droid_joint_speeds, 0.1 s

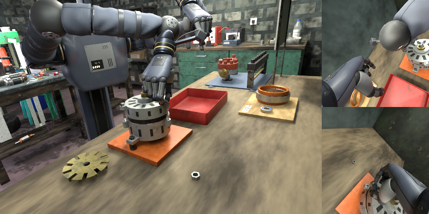R joints 109 2 -108 75 84 -102 128, 582 -22 141, 1 0 -100, 49 -87 0, 0, tips 17 35 107, 19 57 109, 7 44 74, -10 40 66, -21 39 59. L joints 98 50 -65 113 79 -91 46, 512 179 274, 0 0 -100, -97 25 0, 45, tips 15 -6 125, 15 -87 125, 6 -44 74, -10 -40 66, -21 -39 60. Torso joints 609. Camera 1002 -344 345, -75 55 -37, 62 78 -9

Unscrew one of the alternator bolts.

[0.05, 0.64, 0.08, 0.90, -0.67, 0.97, -1.40, 1.00, 0.011, 0.050, -0.024, 0.011, -0.038, -0.024, 0.000, -0.001, -0.019, 0.000, 0.000, -0.015, 0.000, -0.002, -0.022, 0.00, 0.01, 0.00, 0.00, 0.00, 0.00, -0.01, 0.54, 0.000, 0.000, 0.000, 0.000, 0.000, 0.000, 0.000, 0.000, 0.000, 0.000, 0.000, 0.000, 0.000, 0.000, 0.000, 0.000]
